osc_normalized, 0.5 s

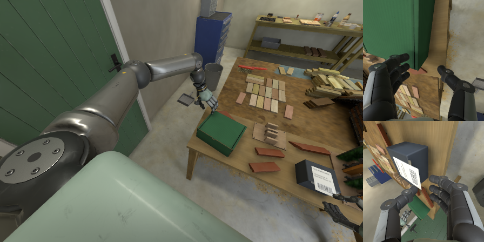R 472 -461 96, 63 38 -68, -72 -5 -70, 24, tips 0 -22 145, 23 20 147, 0 20 147, -23 20 147. L 688 170 119, 10 -39 -92, 16 91 -37, 60, tips 0 40 145, 23 -38 146, 0 -38 147, -23 -38 147. Base. Camera 121 37 671, 55 32 -77, 50 -86 0

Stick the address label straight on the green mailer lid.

[0.002, -0.018, 0.001, 0.005, -0.005, 0.003, 0.63, 0.000, 0.000, 0.000, 0.000, 0.000, 0.000, 0.000, 0.000, 0.000, 0.000, 0.000, 0.000, 0.000, 0.000, 0.000, 0.000, 0.000, 0.000, 0.04, 0.000, 0.000, 0.000, 0.000, 0.000, 0.000, 0.000, 0.000, 0.000, 0.000, 0.000, 0.000, 0.000, 0.000, 0.000]
